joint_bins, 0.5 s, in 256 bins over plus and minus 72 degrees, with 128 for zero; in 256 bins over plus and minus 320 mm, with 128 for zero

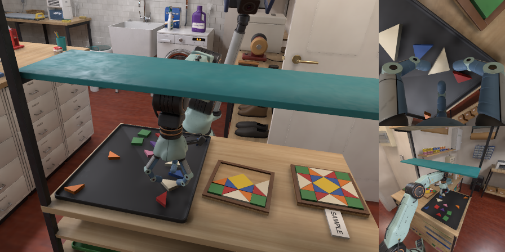R joints 64 35 55 13 84 -8, 310 -527 33, 0 0 -100, 55 -83 0, 48, tips 0 -32 133, 28 16 133, -28 16 133. Torso joints 50. Base. Camera 776 -973 547, -59 66 -47, 73 69 4

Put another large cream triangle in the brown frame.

127 128 133 128 123 128 50 128 131 128 125 126 128 131 126 128 128 128 128 128
